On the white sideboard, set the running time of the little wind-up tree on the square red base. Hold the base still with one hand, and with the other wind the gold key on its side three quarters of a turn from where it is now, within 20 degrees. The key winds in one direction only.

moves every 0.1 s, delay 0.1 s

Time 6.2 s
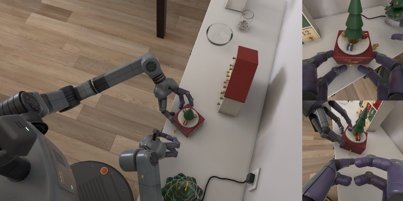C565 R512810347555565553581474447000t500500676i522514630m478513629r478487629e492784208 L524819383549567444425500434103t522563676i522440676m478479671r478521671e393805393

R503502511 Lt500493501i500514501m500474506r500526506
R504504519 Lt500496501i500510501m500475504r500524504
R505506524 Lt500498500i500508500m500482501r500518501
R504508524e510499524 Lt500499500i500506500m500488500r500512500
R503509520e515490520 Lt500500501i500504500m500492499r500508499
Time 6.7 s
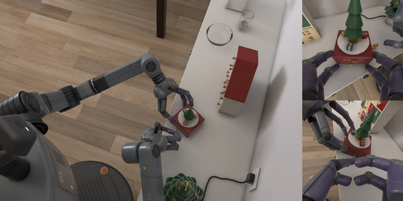C565 R514813356555565553581474447000t500500676i522514630m478513629r478487629e493787216 L524819383550567444425500433106t522564676i522439676m478450677r478550677e393805393

R504509513e510491512 Lt500500501i500503501m500494500r500506500
R506508506e504496505 Lt500498501i500505501m500498500r500502500
R507504501 Lt500493500i500511500m500506500r500495500
R508501496 Lt500487500i500520499m500516499r500484499
R508498493 L500500500500501500500t500479499i500533497m500527497r500473497
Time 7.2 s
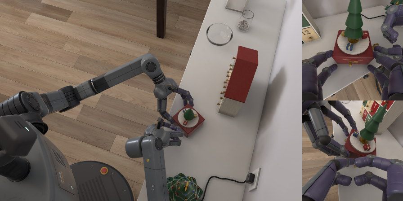C565 R517816361555565553581474447000t500500676i522514630m478513629r478487629e498783221 L524819383550567444425500433106t522564677i522439676m478447676r478553676e393805393

R507498492 Lt500482500i500530498m500519498r500480498
R507500491 L500499500500501500500t500488500i500521500m500502500r500498500
R507502491t500503499 Lt500492500i500515500m500488502r500512502
R508505492 L499499500500502500500t500495500i500510500m500483502r500517502
R508509492t499507497 L499499501t499497500i500507500m500485501r500515501
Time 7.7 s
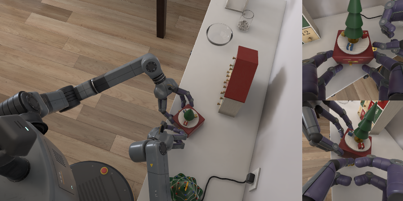C565 R520816357555564554581474448000t501496678i522514630m478513629r478487629e498781216 L524819383549567444425500434105t523564676i522439676m478459676r478541676e394805393

R507512493 Lt499499500i500505500m500489500r500511500
R506513495t498507497 Li500504501m500492500r500508500
R505511496t497507496 Lt500499501i500502501m500494500r500506500
Lt500497501i500503501m500497500r500503500
R501500499t498502498 Lt500489500i500513499m500509499r500491499
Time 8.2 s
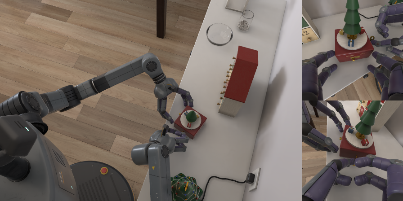C565 R522820355555565553581474447000t500502675i522514630m478513629r478487629e497781214 L524819383548567443424500435104t522564676i522441677m478444676r478556676e394804394

R500496499t499502499 Lt500484499i500520498m500517498r500483498
R499492496 L500500500t500495500i500501500m500503500r500497500
R496490493t500498501 Lt500503500i500493500m500491501r500509501
R494492490t501495503 Li500488500m500487501r500513501
R495497493t501497502 Li500494500
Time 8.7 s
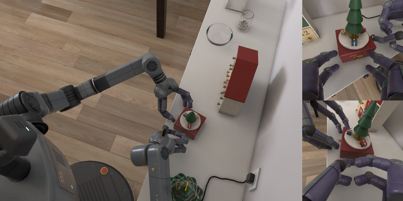C565 R521816353555565553581474447000t499504674i522514630m478513629r478487629e497780212 L524819383548567443424500435091t522556676i522446676m478448676r478552676e394804394

Rt501497502 Li500499500
Rt500496501
R500500500t500498500 Lt500502500i500499500m500498500r500502500
R499499499 L500495500500499502500t500511500i500490500m500489500r500511500
R498498498 L500488501499497504500t500518500i500481500m500481500r500519500
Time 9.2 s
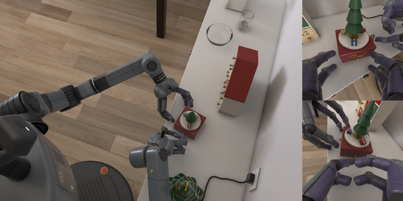C565 R520816352555565553581474447000t500500676i522514630m478513629r478487629e497779211 L524819383548567443424499435097t522558676i522442676m478442676r478558676e394804394

R497497497 L500481502498494507500t500524500i500475500m500475500r500525500
R495496496 L500476503497492510500t500515500m500482499r500518499
R494495496 L500471502497491512500t500509499m500491499e517490509
R494495496 L500469501497491513500t500504499e520489508
R494494495 L501470499497490513500e520488508
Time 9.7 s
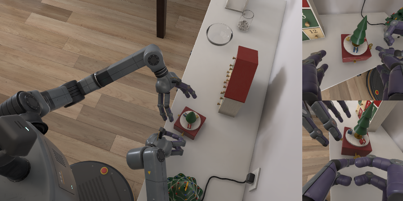C565 R517814350555565553581474447000t500500676i522514630m478513629r478487629e497779209 L524807384543572446435484426149t522584676i522415676m478416676r478584676e399800398

R494494495 L501472498497490513500t501500500e520487507
R494495496 L501475496497490513500t500499500e521488505
R495495496 L502477495497490513500e519485508
R496496496 L503479494497490513500e516481513
R496496497 L504481493498489513500e514479514
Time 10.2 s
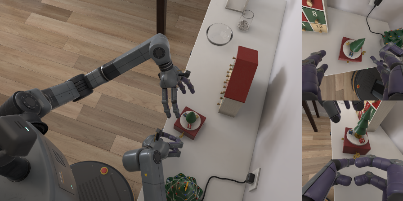C565 R515811347555565553581474447000t500500676i522514630m478513629r478487629e497778208 L525792382534579450458465416151t522585676i522415676m478416676r478585676e410793402

R496497498 L504485493498489513500e514480513
R498498498 L505487493498489512500e513480512
R499499499 L507490493498489512500e513480510
L508492493499488512500e513480508
L508495494499488512500e513481507
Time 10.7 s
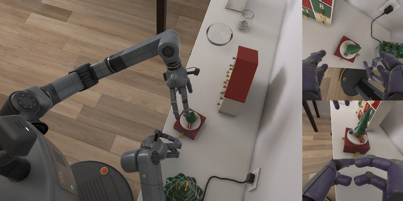C565 R513810346555565553581474447000t500500676i522514630m478513629r478487629e497777207 L528785379525585453488455412151t522585676i522415676m478416676r478585676e418782409

L508497494499488511500e513481506
L509500495500488511500e512481505
L509501495500488511500e513481503
L509503496500488511500e513482502
L509504496501488511500e515486498
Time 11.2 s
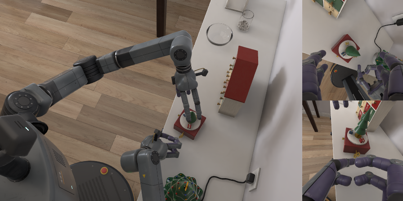C565 R513810346555565553581474447000t500500676i522514630m478513629r478487629e497777207 L532785376515589458519455413151t522585676i522415676m478416676r478585676e425771411

L508505496501488512500e516487496
L508506496501488512500e514484498
L508507497502488511500e514486496
L507508498502488511500
L506510498502488512500
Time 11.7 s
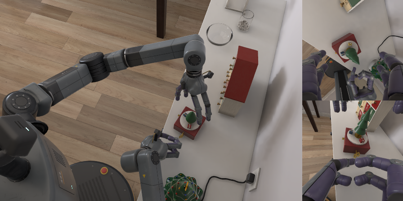C565 R513810346555565553581474447000t500500676i522514630m478513629r478487629e497777207 L536789374503593462549466420151t522585676i522415676m478416676r478585676e434763410

L506511499503488512500e514487494
L505512500503489511500e513486495
L505512501503489511500
L504513500503489512500
L503513500503489511500
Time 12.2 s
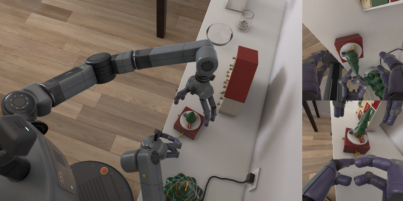C565 R513810346555565553581474447000t500500676i522514630m478513629r478487629e497777207 L539795374489593466572484433151t522585676i522415676m478416676r478585676e442757405

L503511499502491509500
L502510499502493508500
L501507500502494506500
L501505500502496504500
L500503500501498502500
